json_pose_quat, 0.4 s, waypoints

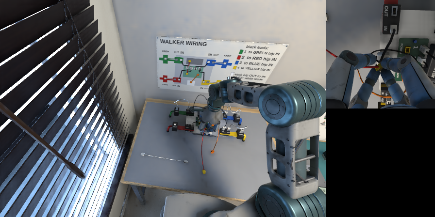R 523 39 123, 0 0 -100, 75 -66 0, 19, tips 0 -25 159, 14 0 159, 0 13 157, -15 0 160. Base. Camera 17 178 806, 65 13 -75, 19 -98 0
{"arm": {"position": [0.523, 0.039, 0.123], "rotation": [0.001, 0.911, 0.413, 0.000], "gripper": 0.019, "thumb": [0.000, -0.025, 0.159], "index": [0.014, 0.000, 0.159], "middle": [0.000, 0.013, 0.157], "ring": [-0.015, 0.000, 0.160]}, "base": [0.000, 0.000, 0.000]}

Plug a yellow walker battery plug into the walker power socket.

{"arm": {"position": [0.516, 0.032, 0.117], "rotation": [0.001, 0.781, 0.625, 0.001], "gripper": 0.016, "index": [0.001, 0.000, 0.152], "middle": [0.000, 0.010, 0.156], "ring": [-0.002, 0.000, 0.154]}}
